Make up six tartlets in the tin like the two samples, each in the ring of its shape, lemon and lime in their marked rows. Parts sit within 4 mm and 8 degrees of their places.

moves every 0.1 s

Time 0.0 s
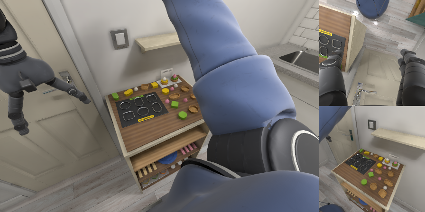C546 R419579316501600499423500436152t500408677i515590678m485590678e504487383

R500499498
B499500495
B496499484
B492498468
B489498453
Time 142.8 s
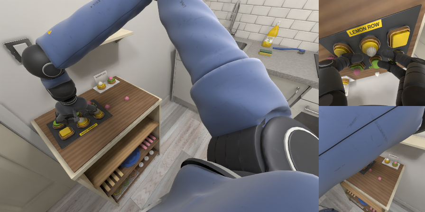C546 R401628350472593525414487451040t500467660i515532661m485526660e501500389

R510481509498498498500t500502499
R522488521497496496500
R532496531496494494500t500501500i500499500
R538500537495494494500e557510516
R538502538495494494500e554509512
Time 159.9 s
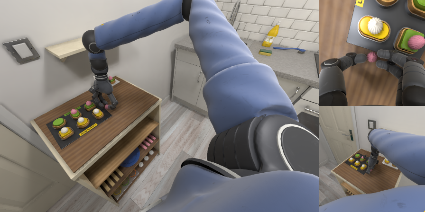C546 R424638379491598482411501545023t500476659i515521660m485521660e535520402

Rt500503500i500495500m500495500e501503501
Rt500504500i500495500m500495500
R500499499t500504499i500495500m500495500
Rt500499499i500495500m500500499
R500498499i500499500m500500499
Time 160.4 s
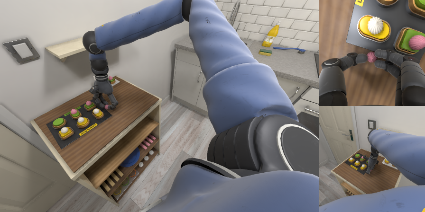C546 R424638379491598482411500545017t500477659i515515660m485518660e535520402

R500496498t500502499i500499499m500498499
R500491498
R499485498
R495475496m500497499
R489467492e494484495
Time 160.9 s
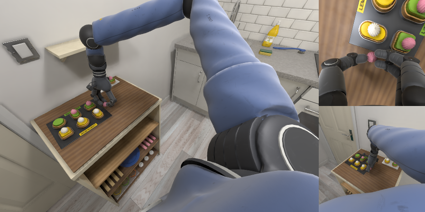C546 R423631378491598482411500545016t500478659i515516660m485518660e536517401

R477470484500500500500t500503499i500499500e481484494
R466478478e468487493
R459486474e460493493
R457491473500499500500e459497493
R458495472500494501500e456498491
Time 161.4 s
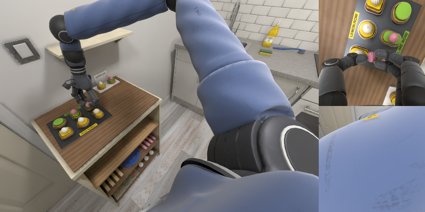C546 R405622367492598482410501544016t500478659i515516660m485518661e519511397

R458496473500488501500
R458497472500485501500
R457499472501485500500e449499483
R457501472501484500500e448497479
R458503473500484501500e450498478
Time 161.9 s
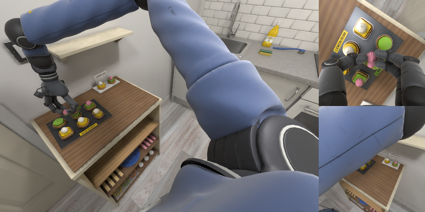C546 R382622353497598480402500517016t500478659i515516660m485518661e493508388

R464506477500484501500
R472509482500485501500
R485512489500487501500i500498499m500496498
R495511495501491501500
R500506498501495501500t500503498
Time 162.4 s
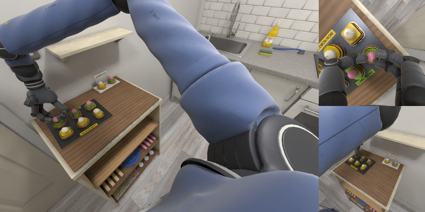C546 R373627347500598480400500496016t500478659i515516660m485518660e477509381

R500501498
R500499499500500500500
hold
R499499498
hold
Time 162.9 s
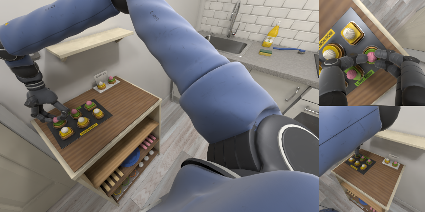C546 R373628347500598480400499494016t500478659i515516660m485518660e477510381

hold
hold
R500502500
R499505501
R499506501
R499504499
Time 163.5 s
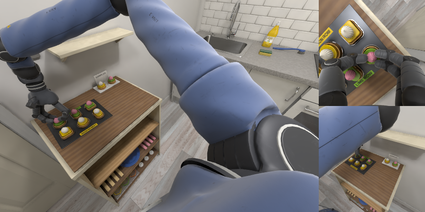C546 R372630348500598480400499495016t500478659i515516660m485518660e476511381

hold
hold
hold
R500500499t500502499i500499500m500498499
Rt500500501i500499500m500499500
Rt500498500i500502500m500502500
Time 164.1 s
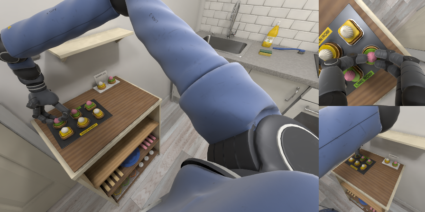C546 R372631347500598480400499495016t500478659i515516660m485518660e476511381

Rt500497500i500503500m500503500
R500496499t500496500i500505500m500505500
R500492499t500493500i500511500m500508500
R500486498t500489500i500515500m500513500e501491497
R501481498t500492500
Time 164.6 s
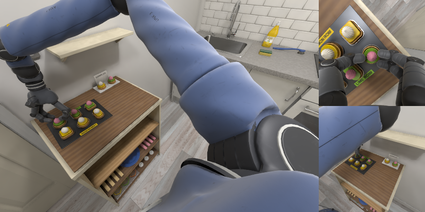C546 R373628347500598480400499495033t500470659i515526660m485526660e477509381

R503474500m500507500
R507470502
R519464506
R531462510e533477506
R542466515e542477509
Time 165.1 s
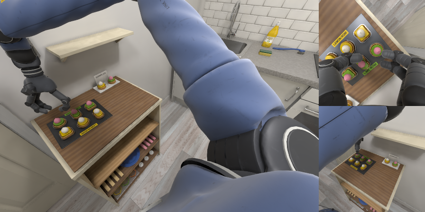C546 R380612350500598480400499495045t500465659i515533660m485533660e487499382

R546472516
R546479517
R542485515
R533490511
R523493507e519495503
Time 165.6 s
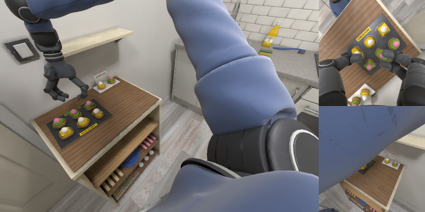C546 R400603358499598480400498495045t500465659i515533660m485533660e510493388

R511496503
R503497500
hold
hold
hold
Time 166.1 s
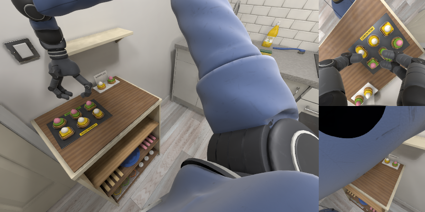C546 R405601360500598480400499494045t500465659i515533660m485533660e512492388

R500501501502497500500t500503500i500496500m500496500
R499504505504494500500
R497508509506490500500t500503500i500497500
R496511512508487500500t500503499i500499499m500499499
R496512514509486501500t500501500i500499500m500499500
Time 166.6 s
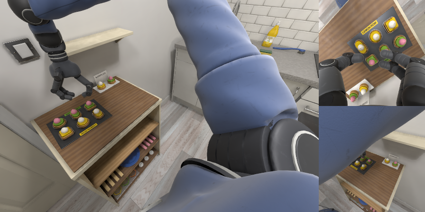C546 R404604363502599486401500484039t500468659i515530660m485530660e508490386

R496512514509486502500i500499500m500500501
R497512514508486502500i500500501m500500501
R497512515508486503500e494498497
R496513515509486503500
R496513514508486504500
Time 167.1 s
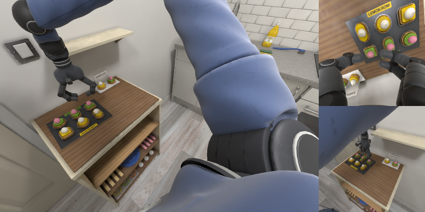C546 R402612373499600502410500457038t500469659i515529661m485529661e505488383

R497514513507489503500i500500499m500500499
R498515512505492503500
R498515509503495502500
R499513505
R499509501
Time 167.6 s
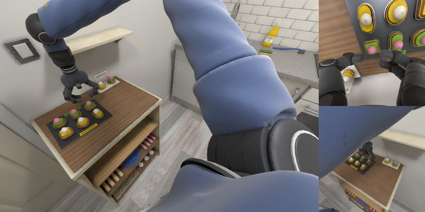C546 R400620379495599509416500445038t500469659i515529660m485529660e504492385

R499506499
Re498502500
R500500499
hold
hold
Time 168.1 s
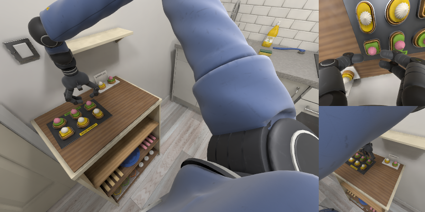C546 R400622380494599509416500445038t500469659i515529660m485529660e504493386

hold
R500506498t500505499i500495500m500495500
R500513498
R501516498
R500515499t500503500i500495500m500495500
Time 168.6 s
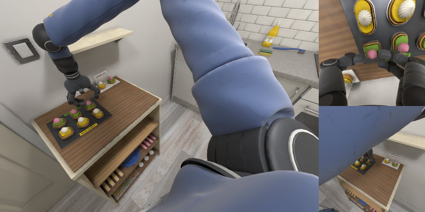C546 R400628380495599509416500445028t500474658i515525660m485525660e503496387

R500512498i500495500m500495500
R500508498t500502500
Rt500503500i500495500m500495500
Rt500504500i500495500m500495500
Rt500504500
